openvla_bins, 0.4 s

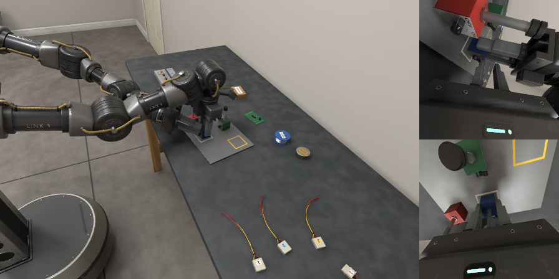R -17 -35 878, -10 75 65, 52 60 -62, 30. L -43 -36 847, 92 39 3, 30 -65 -69, 20. Camera 605, 4 -74 -68

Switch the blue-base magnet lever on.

128 128 128 128 128 128 46 112 121 129 128 128 128 46
